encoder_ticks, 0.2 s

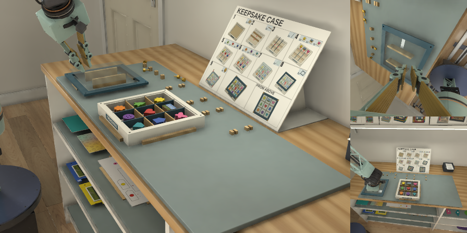R joints 106 32 124 40 48 -23, 38 -556 107, 52 10 -85, -78 46 -42, 15. Torso joints 48. Base. Camera -1113 -1340 546, 84 33 -43, 37 -93 0
3253,2411,3458,2500,2591,1785,15,48,0,0,2048

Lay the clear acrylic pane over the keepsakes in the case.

3334,2454,3479,2618,2652,1572,15,48,0,0,2048
